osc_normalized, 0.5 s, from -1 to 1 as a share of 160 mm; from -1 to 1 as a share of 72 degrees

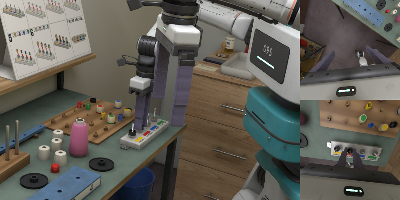R 399 -265 48, 0 0 -100, -63 -78 0, 21. L 496 290 342, 0 0 -100, 0 -100 0, 128. Camera 775 1157 696, -25 -90 -36, -97 23 11

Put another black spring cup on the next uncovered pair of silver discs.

[0.005, -0.011, 0.119, 0.000, 0.000, 0.000, 0.49, 0.000, 0.000, 0.000, 0.000, 0.000, 0.000, -1.00]
